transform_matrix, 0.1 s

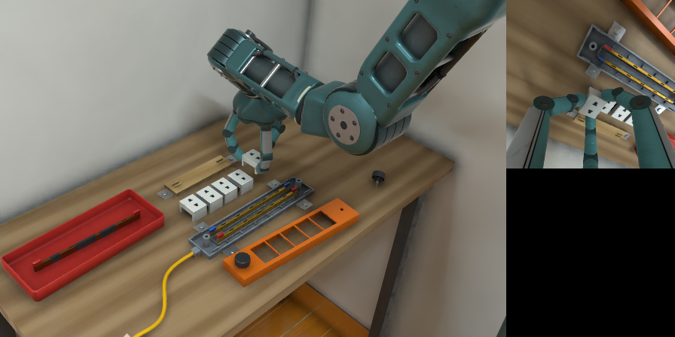R 479 -72 55, 0 0 -100, -4 100 0, 33, tips 0 -17 150, 24 14 152, -26 15 153. Base. Camera -174 577 733, 57 -56 -61, -67 -74 5
matrix: -0.999 -0.041 0.002 0.479 -0.041 0.999 0.000 -0.072 -0.002 0.000 -1.000 0.055; gripper: 0.033; thumb: 0.000 -0.017 0.150; index: 0.024 0.014 0.152; middle: -0.026 0.015 0.153
base: 0.000 0.000 0.000

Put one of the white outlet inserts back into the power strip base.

matrix: -0.999 -0.042 -0.002 0.455 -0.042 0.999 0.015 -0.032 0.002 0.015 -1.000 0.064; gripper: 0.019; thumb: 0.000 -0.013 0.148; index: 0.006 0.003 0.144; middle: -0.007 0.004 0.144
